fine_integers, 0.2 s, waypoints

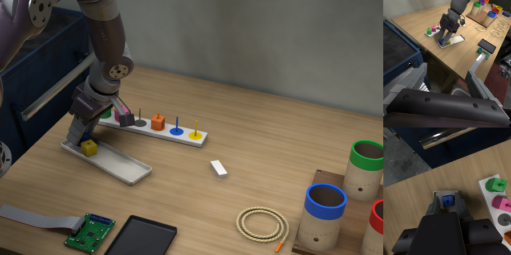R 521 -184 34, 12 39 -91, 95 -30 0, 38. L 373 47 176, 32 -73 -60, -91 -42 2, 94. Camera -555 -598 782, 83 13 -54, 19 -98 6
52095,-18357,3356,-22996,-16793,-4894,3847,37299,4711,17564,20572,-12995,10109,9400

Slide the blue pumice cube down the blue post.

52094,-18336,3342,-22987,-16785,-4877,2047,37295,4701,17562,20567,-12997,10119,9400
